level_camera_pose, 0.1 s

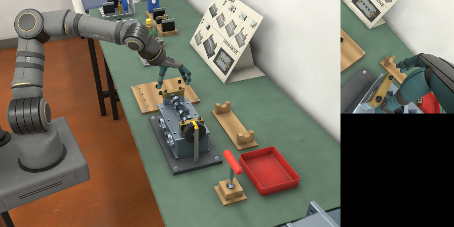R -16 620 1027, 0 100 1, 96 0 29, 81, tips 12 -8 104, 20 87 105, 5 87 105. Base. Camera 784, -2 59 81, 100 4 0
R496655507500600501596500529081t500500500i500500500m500500500 B500500500

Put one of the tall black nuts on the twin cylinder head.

R496655507500600501596500529075t500498499i496501499m499476493
